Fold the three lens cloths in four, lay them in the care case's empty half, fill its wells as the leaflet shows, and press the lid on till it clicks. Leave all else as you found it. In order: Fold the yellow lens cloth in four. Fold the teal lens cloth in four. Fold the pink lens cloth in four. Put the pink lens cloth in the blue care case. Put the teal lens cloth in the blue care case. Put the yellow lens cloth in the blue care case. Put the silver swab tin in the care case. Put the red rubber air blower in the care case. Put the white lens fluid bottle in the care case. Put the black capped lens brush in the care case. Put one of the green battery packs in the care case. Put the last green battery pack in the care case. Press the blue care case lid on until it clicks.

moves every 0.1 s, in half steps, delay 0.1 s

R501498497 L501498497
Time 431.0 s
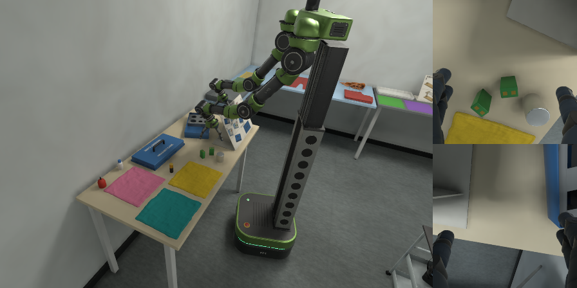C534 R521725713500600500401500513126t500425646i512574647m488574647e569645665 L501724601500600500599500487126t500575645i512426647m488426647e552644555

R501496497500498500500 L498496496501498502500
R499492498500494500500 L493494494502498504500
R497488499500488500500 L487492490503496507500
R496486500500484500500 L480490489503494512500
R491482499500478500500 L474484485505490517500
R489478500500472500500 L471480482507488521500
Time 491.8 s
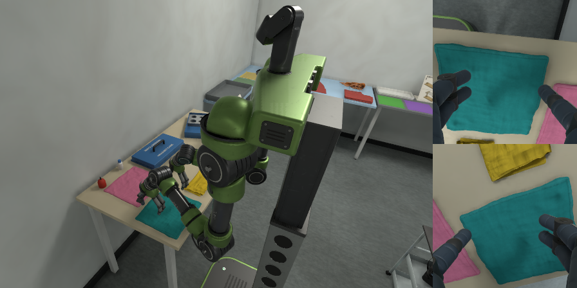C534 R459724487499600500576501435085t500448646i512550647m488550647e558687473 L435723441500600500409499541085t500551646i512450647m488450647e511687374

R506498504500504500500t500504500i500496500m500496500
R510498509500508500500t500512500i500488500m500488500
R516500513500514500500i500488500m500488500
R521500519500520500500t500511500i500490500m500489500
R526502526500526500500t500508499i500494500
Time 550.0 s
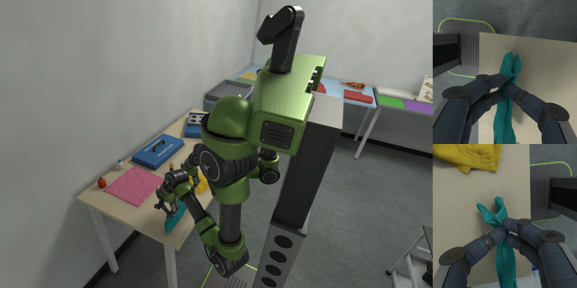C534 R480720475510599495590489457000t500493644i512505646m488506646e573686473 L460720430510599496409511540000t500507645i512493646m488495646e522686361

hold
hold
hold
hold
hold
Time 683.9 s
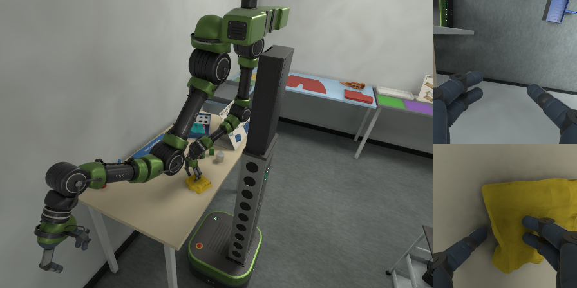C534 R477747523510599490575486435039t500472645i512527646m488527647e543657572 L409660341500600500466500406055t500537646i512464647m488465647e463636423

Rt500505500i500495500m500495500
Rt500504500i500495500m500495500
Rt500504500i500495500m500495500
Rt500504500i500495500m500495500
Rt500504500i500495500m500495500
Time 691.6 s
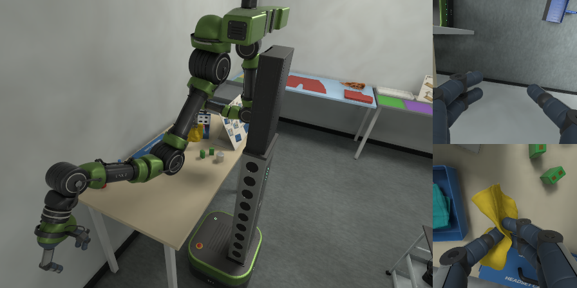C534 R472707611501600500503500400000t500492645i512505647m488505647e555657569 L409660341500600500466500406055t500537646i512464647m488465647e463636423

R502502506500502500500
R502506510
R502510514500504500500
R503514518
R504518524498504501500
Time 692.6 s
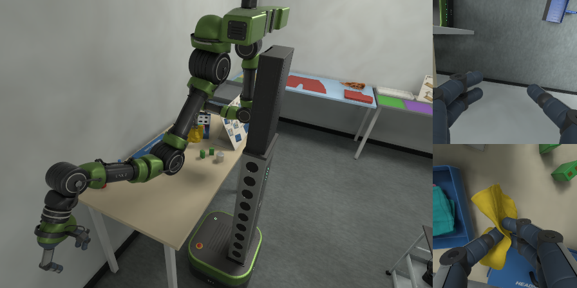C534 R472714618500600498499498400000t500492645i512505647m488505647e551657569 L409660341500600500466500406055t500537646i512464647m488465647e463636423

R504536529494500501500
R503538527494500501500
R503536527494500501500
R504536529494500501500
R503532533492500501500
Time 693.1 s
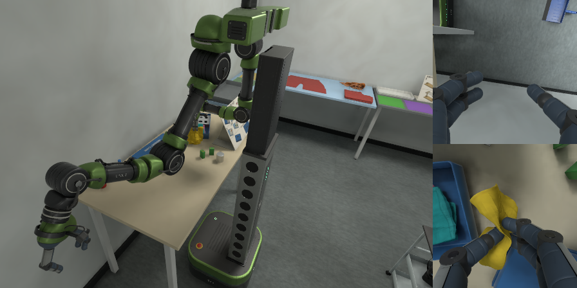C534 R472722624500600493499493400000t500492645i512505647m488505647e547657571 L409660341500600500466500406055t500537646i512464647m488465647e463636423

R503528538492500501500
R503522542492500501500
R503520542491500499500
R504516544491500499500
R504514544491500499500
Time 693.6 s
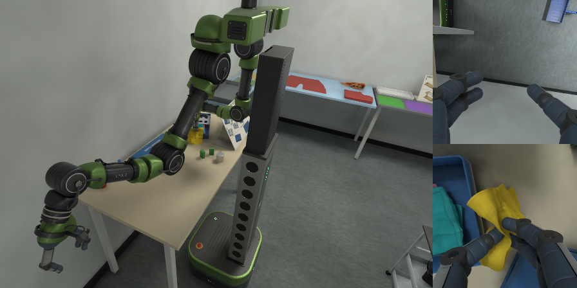C534 R472728632500599486499486401000t500492645i512505647m488505647e541657575 L409660341500600500466500406055t500537646i512464647m488465647e463636423

R504512546492500501500
R504510546494502501500
R503506547494502501500
R503504547494500501500
R502502545
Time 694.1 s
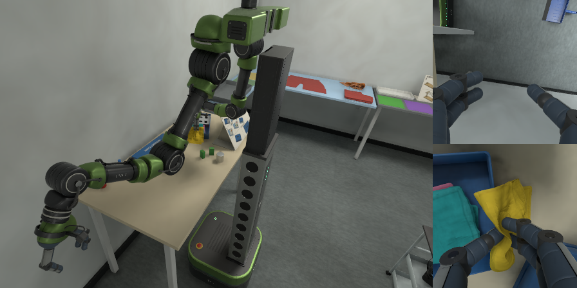C534 R472731643500598479498479402000t500492645i512505647m488505647e535657581 L409660341500600500466500406055t500537646i512464647m488465647e463636423

R504502544496500502500
R505502537
R503500532498500501500
R503500523497500499500
R502500519
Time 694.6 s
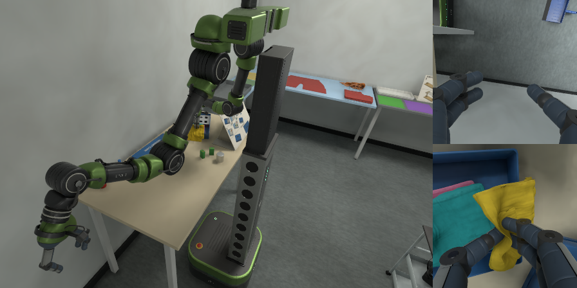C534 R473731651499597477499477403000t500492645i512505647m488505647e531656586 L409660341500600500466500406055t500537646i512464647m488465647e463636423

hold
hold
hold
hold
hold
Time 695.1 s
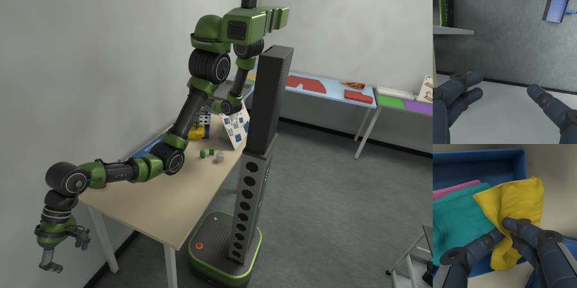C534 R473731652500597477498477403000t500492645i512505647m488505647e530655587 L409660341500600500466500406055t500537646i512464647m488465647e463636423

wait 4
R504498505498500501500
R503498507
R504500514498500501500
R503500518496500502500
R503500523496500500500
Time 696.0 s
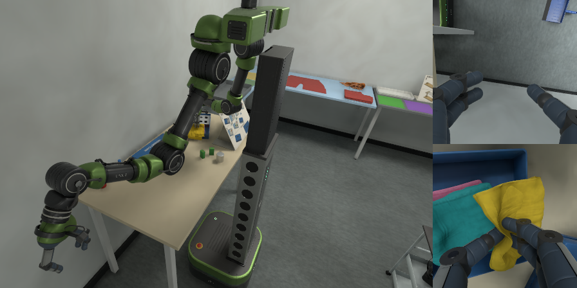C534 R473731653500597476499476403000t500492645i512505647m488505647e530655588 L409660341500600500466500406055t500537646i512464647m488465647e463636423

R504500524496500500500
R504500529494500501500
R503498532
R505500533494500501500
R503500532
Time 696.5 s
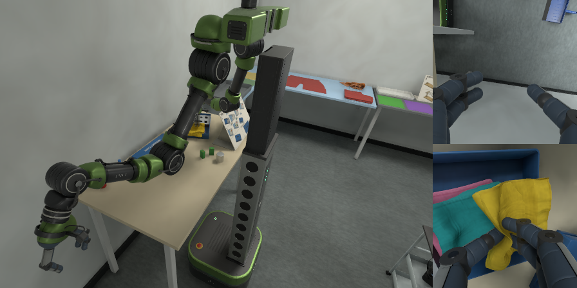C534 R473731659499596472499472404000t500492645i512505647m488505647e526653594 L409660341500600500466500406055t500537646i512464647m488465647e463636423

R503504533494500501500
R503504533
R503506532496500500500
R503508532
R504508529498500501500
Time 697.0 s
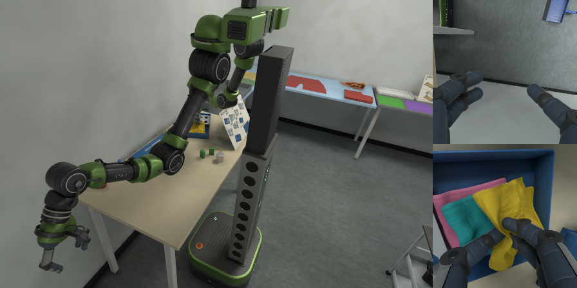C534 R473732666499595468499468405000t500492645i512505647m488505647e523650601 L409660341500600500466500406055t500537646i512464647m488465647e463636423

R503510527
R503510523
R503508518
R502506514
R501504513
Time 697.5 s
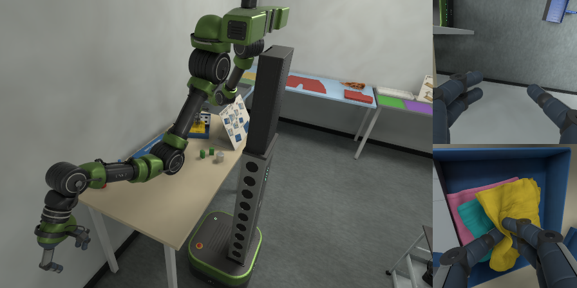C534 R473734671499595467499467405000t500492645i512505647m488505647e520648606 L409660341500600500466500406055t500537646i512464647m488465647e463636423

hold
R503502503
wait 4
Rt500524485i500479488m500479488
R503502501502500499500t500506494i500497495m500497495
R503504501506500499500t500484500i500518499m500518499
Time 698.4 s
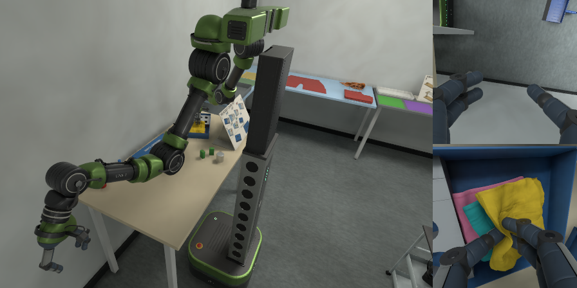C534 R473735672499595468499468405000t500492644i512505647m488505647e520648607 L409660341500600500466500406055t500537646i512464647m488465647e463636423

R501504502508498499500t500476501i500525500m500522500
R501504502511498500500t500475502i500526501m500525501
R502502504511500500500t500487501i500514500m500514500
R503502507513500501500t500496500i500505500m500506500
R503500512515500500500
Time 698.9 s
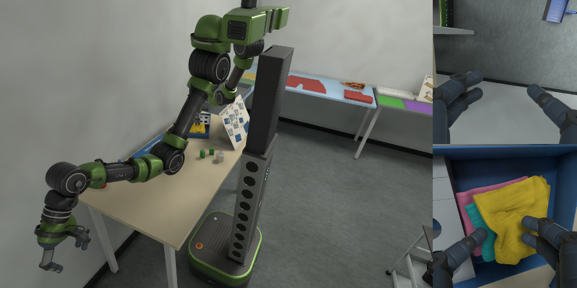C534 R473736673500597474499474403046t500468645i512531646m488530647e521649604 L409660341500600500466500406055t500537646i512464647m488465647e463636423

R503500512515500500500i500499500
R504500514515500500500
R502498514513500501500
R502498514513500501500
R502496514513500501500
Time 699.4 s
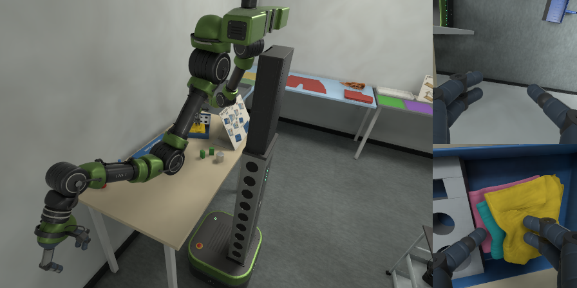C534 R473736676500599485499485401046t500468645i512531646m488531647e522650601 L409660341500600500466500406055t500537646i512464647m488465647e463636423

R504494514513500501500
R504492514511500500500
R503490512511500500500
R502490510509500501500
R501488508509500501500
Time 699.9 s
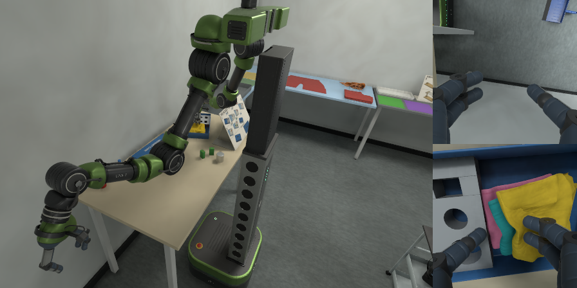C534 R473734679500600494499494400046t500468645i512531646m488531647e523651599 L409660341500600500466500406055t500537646i512464647m488465647e463636423

R503486507506500499500
R502486506506500499500
R502486506
R503486503
R503488503
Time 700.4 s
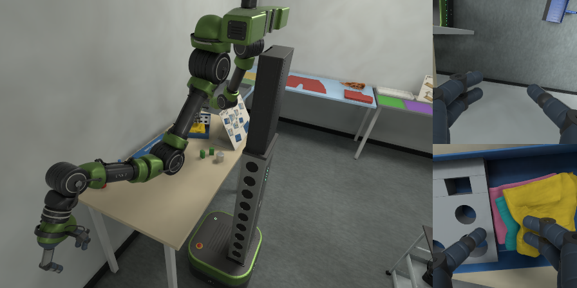C534 R473732680500600499499499400046t500468645i512531646m488531647e524652598 L409660341500600500466500406055t500537646i512464647m488465647e463636423

R503490501503500501500
R501492502
R503494501
R504490498500500500500
R506484493
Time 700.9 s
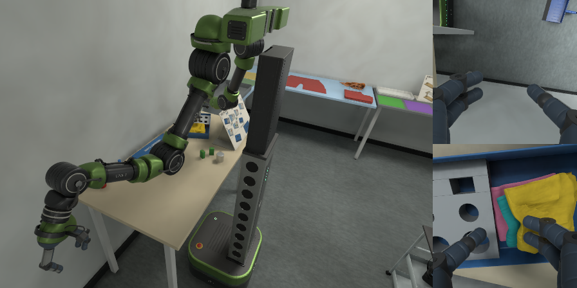C534 R473730680500600500499500400046t500468645i512531646m488531647e525652597 L409660341500600500466500406055t500537646i512464647m488465647e463636423

R509476485
R512468477
R513462470
R512456462
R512456456
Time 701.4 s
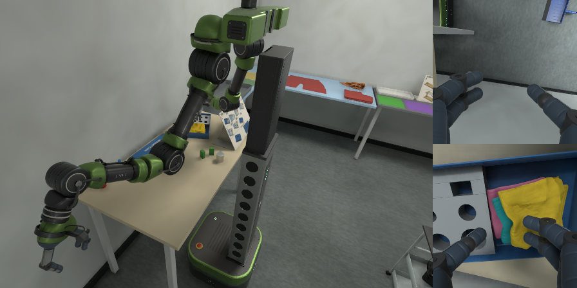C534 R475723676500600500499500400046t500468645i512531646m488531647e529654591 L409660341500600500466500406055t500537646i512464647m488465647e463636423

R509458450
R507460449
R503464446
R502470449
R500478454
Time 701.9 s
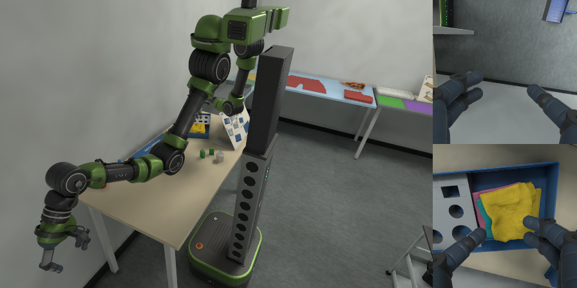C534 R476714663500600500499500400046t500468645i512531646m488531647e535656583 L409660341500600500466500406055t500537646i512464647m488465647e463636423

R500484465
R500490474
R501494487
hold
hold
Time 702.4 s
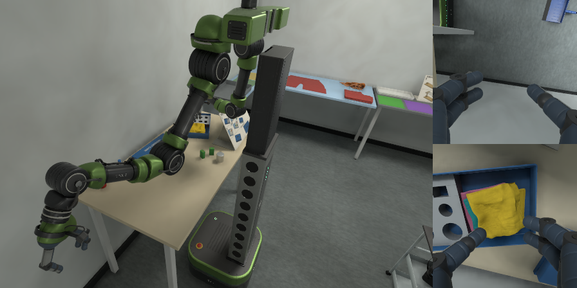C534 R475712658500600500499500400046t500468645i512531646m488531647e537657580 L409660341500600500466500406055t500537646i512464647m488465647e463636423

hold
R501498493t500491500i500509500m500509500 L495500509t500501500i500499500m500498500
R500498485t500490500i500510500m500510500 L486504517500504500500
R498498475i500509500 L472510531500506500500
R497496468 L463514540500510500500i500499500
R497496458 L451518553501512502500
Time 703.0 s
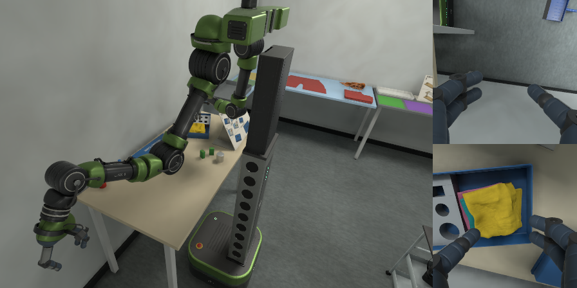C534 R475711655500600500499500400064t500459645i512540646m488540647e538657578 L406662344500600500464500407057t500538645i512464647m488463647e461637426

R496494450 L442522564501516502500
R496494441 L434526576500518500500
R499494435 L431528584500520500500
R501494432 L431528588500520500500
R503496431 L434530589501520502500
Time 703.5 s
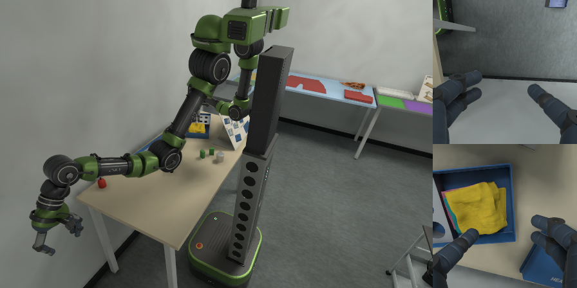C534 R474710643500600500499500400065t500458645i512541646m488540647e544657573 L392667359500600500452500412057t500538645i512463647m488463647e458639434

R505496430 L434528591501520502500
R508496431 L438528594501520502500
R511496430 L441530597500520500500
R512496432 L444532598500522500500
R515496433 L446532597500522500500
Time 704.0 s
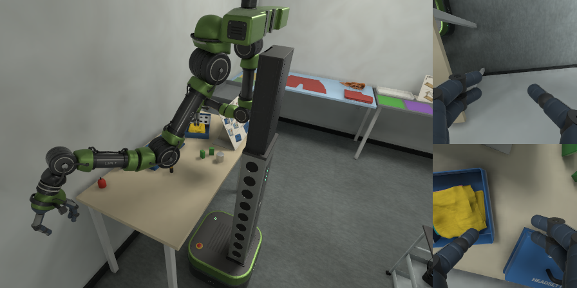C534 R475709627500600500499500400065t500458645i512541646m488540647e552657569 L377674380500600500439500420057t500538645i512463647m488463647e455642443

R519498433 L449532600501522502500
R522500434 L453532603501522502500
R525500435498502501500 L455532604501522502500
R526500434 L460532606500522500500
R527500436 L466532608500522500500
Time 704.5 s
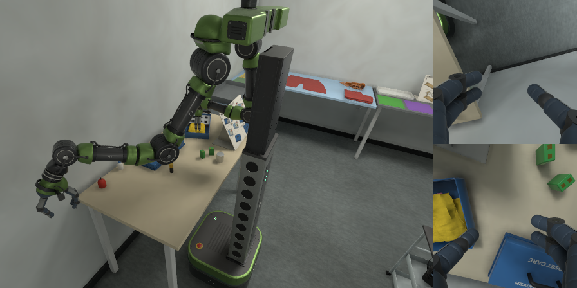C534 R479709612500600500499500400065t500458645i512541646m488540647e561656567 L366682402500600500427500432057t500538645i512463647m488463647e455645452

R530500437 L468530609500522500500
R532502437 L473530609503520501500
R534502438499502498500 L475530611503520501500
R535502439 L480528611501520502500
R540502442 L481528613500522500500
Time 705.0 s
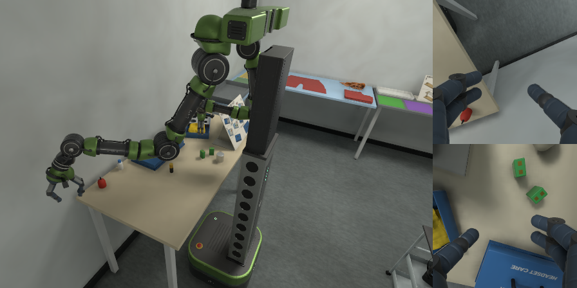C534 R485709598500600500498500400065t500458645i512541646m488540647e571653570 L359689426500600500417500444057t500538645i512463647m488463647e455647461

R541502443498502501500 L483530614500522500500
R546502445 L486530615500522500500
R548502449498502501500 L488530614501522502500
R554502453498502501500 L487530612501520502500
R559504460 L487532612503520501500
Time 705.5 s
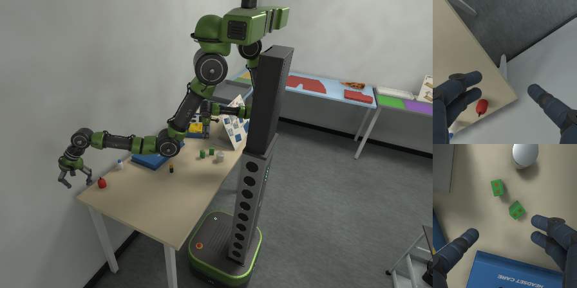C534 R495710585500600500496500400065t500458645i512541646m488540647e580650577 L354697453500600500408500460057t500538645i512463647m488463647e456648468

R561506465500504500500 L487534612500520500500
R563508469 L489534611500520500500
R564512473499504498500 L491536611500520500500
R566516476 L491538611503520501500
R564518481 L493538605503518501500
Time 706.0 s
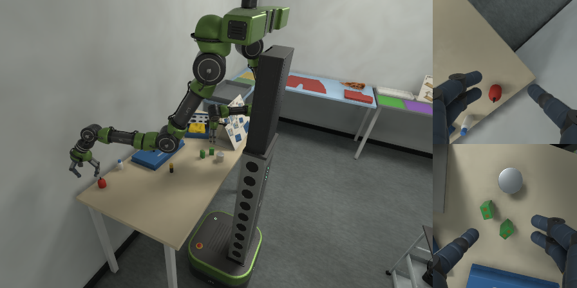C534 R507712579500600500494500400065t500458645i512541646m488540647e588645588 L351704475500600500404500473057t500538645i512463647m488463647e454647476

R559520486498502501500 L496536597501516502500
R552518489 L497532584501514502500
R544514492500504500500 L499526570500512500500
R535510496 L499520555500510500500
R526508495 L500516541500508500500
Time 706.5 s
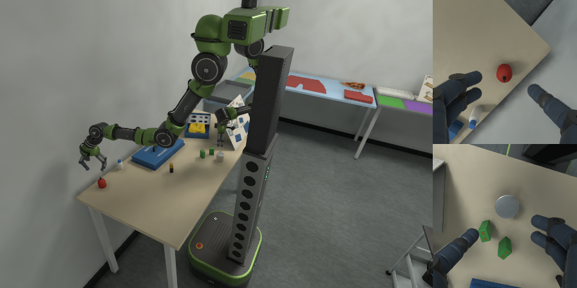C534 R519715576500600500492500400065t500458645i512541646m488540647e591640600 L350712494500600500401500484058t500538645i512463647m488463647e451645482

R516504497 L500508522
hold
R504500498
L502498499
hold
hold
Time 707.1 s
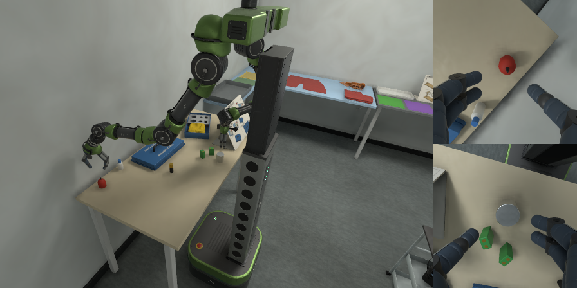C534 R521716576500600500492500400065t500458645i512541646m488540647e591639602 L350713499500600500401500487058t500538645i512463647m488463647e451644483

hold
R501500497
L501500497
R503500497
R503500497
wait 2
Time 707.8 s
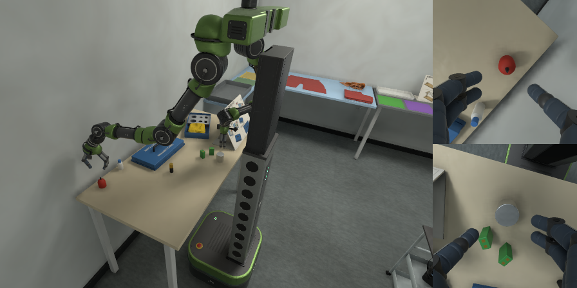C534 R521716575500600500492500400065t500458645i512541646m488540647e590639603 L350714498500600500401500487058t500538645i512463647m488463647e451644483

hold
R502504499 L502502499
R502516499e502518495 L502516499e500518500
R502532499e502534495 L502532499e500534500
R502542499e503546497 L502542499e500546500
R502538499e501542497 L502536499e500542500
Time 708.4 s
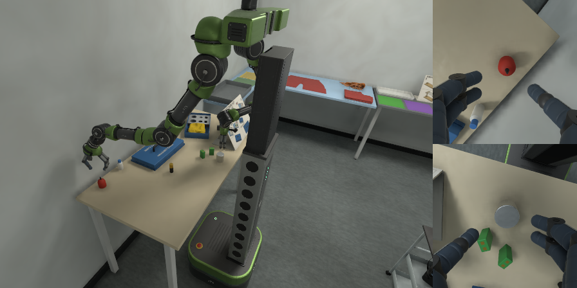C534 R521720575500600500492500400065t500458645i512541646m488540647e590644602 L350717498500600500401500487058t500538645i512463647m488463647e451649483

R502526499e501528497 L502522499e500528500
hold
hold
L502500499
hold
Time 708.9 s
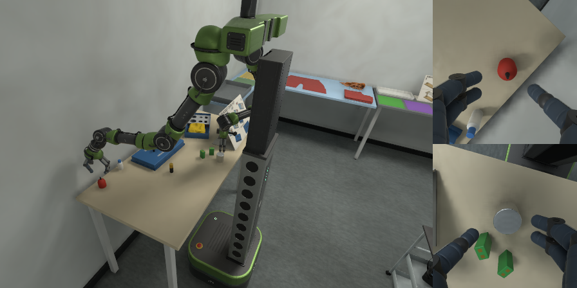C534 R521724576500600500492500400065t500458645i512541646m488540647e590647602 L350721498500600500401500487058t500538645i512463647m488463647e451652483

hold
hold
R499502498 L500502500
R499504498 L500506500
R499506498 L499510503500502500500
R499508498 L499512503
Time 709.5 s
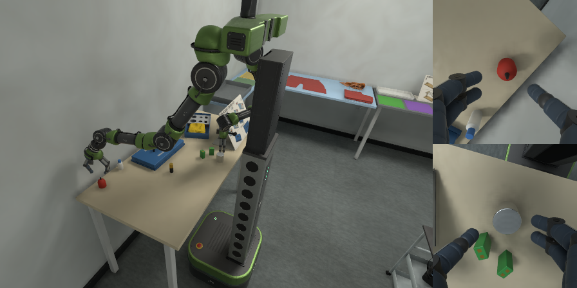C534 R521725575500600500492500400065t500458645i512541646m488540647e590648602 L349723499500600500401500487058t500538645i512463647m488463647e450652483

R497508499 L499512503503504501500
R497508499 L501512502
R497508499 L501512502
R498508496 L501512502500502500500
R498510496 L499512503
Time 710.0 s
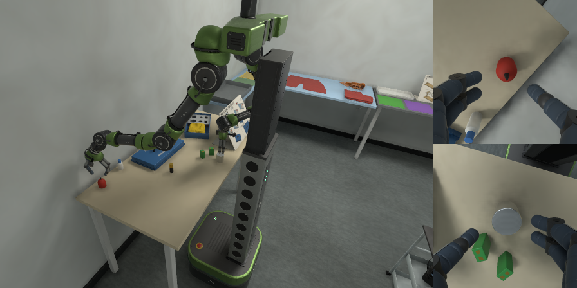C534 R520727575500600500492500400065t500458645i512541646m488540647e590649601 L349726499500600501401500489058t500538645i512463647m488463647e449651483

R499510498 L499512503500502500500
R497510499 L499512503500502500500
R497508499 L498512501
R499508498 L498512501500502500500
R499508498 L500512500500502500500
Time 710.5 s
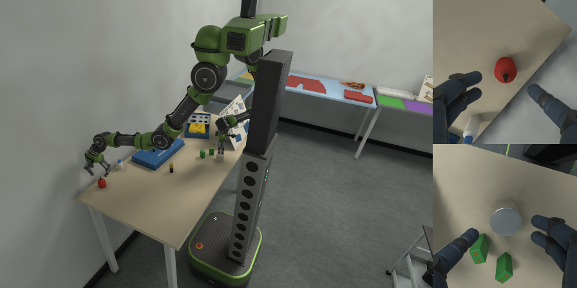C534 R519729575500600500492500400065t500458645i512541646m488540647e589649600 L348729500500600501400500491058t500538645i512463647m488463647e447650483

R499508498 L503512501
R500508500 L503512501500502500500
R502510499 L501512502
R501510497 L500512500500502500500
R499510498 L500512500
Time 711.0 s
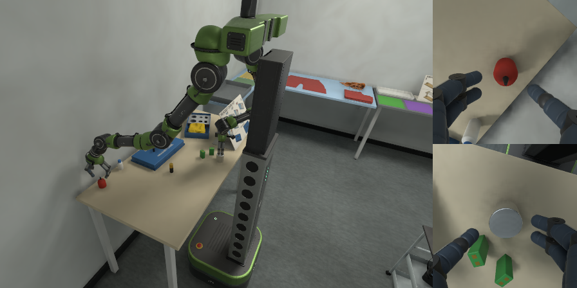C534 R519731575500600500492500400065t500458645i512541646m488540647e588650599 L348732500500600500400500492058t500538645i512463647m488463647e446649484

R499508498 L502512499
R500508500 L502514499
R502508499 L502514499
R502510499 L502512499501502502500
R501510497 L502512499
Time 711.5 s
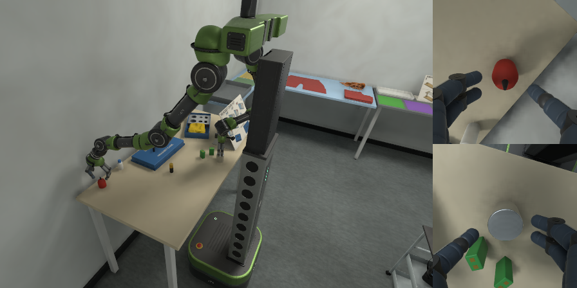C534 R518734575500600500492500400065t500458645i512541646m488540647e588650599 L348735500500600501400500493058t500538645i512463647m488463647e445648484

R501510497 L502512499
R502510499 L502512499
R502508499 L500512500
R502508499 L500512500
R502508499 L502512499500502500500
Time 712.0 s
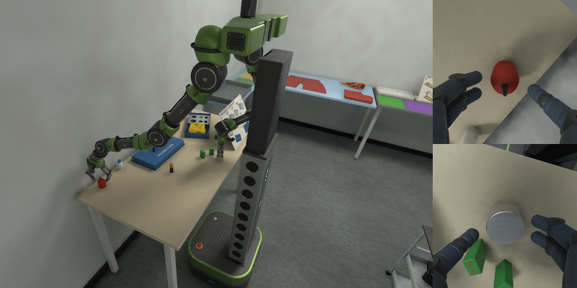C534 R518735575500600500492500400065t500458645i512541646m488540647e587651599 L348738500500600501400500493058t500538645i512463647m488463647e443647484

R502510499 L502512499
R502510499 L504512498
R502510499 L502512499
R502508499 L502512499
R502508499 L500512500
